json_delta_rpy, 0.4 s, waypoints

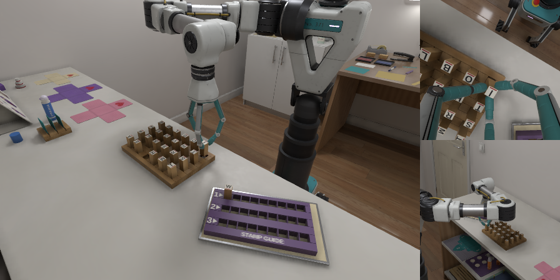R 490 -157 68, 0 0 -100, 11 99 0, 15, tips 0 -12 199, 14 7 199, -13 6 200. Base. Camera 950 221 477, -66 -51 -56, -61 79 0

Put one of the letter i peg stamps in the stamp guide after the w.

{"arm": {"position": {"x": 4.1, "y": 8.5, "z": 43.1}, "rotation": {"roll": 0.1, "pitch": 0.0, "yaw": -18.3}, "grip": 0.00, "thumb": {"thumb_x": 0.0, "thumb_y": 3.5, "thumb_z": -0.7}, "index": {"index_x": -6.9, "index_y": -1.9, "index_z": -1.9}, "middle": {"middle_x": 8.0, "middle_y": -1.9, "middle_z": -1.9}}, "base": {"forward": 0.0, "left": 0.1, "turn_left": 0.0}}
